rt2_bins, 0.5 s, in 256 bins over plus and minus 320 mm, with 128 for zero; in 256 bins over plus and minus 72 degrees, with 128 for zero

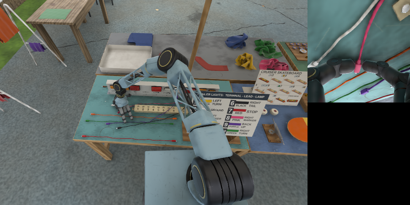R 620 463 855, -23 17 -96, -76 -65 7, 12, tips 0 -19 156, 30 118 163, 0 17 159, -30 111 168. Base. Head -2 57. Camera 10 201 1909, 55 -2 -83, -3 -100 0

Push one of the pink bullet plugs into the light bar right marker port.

0 128 128 128 128 128 128 255 128 130 128 128 130 126 128 125 127 128 132 125 128 128 128 128 128
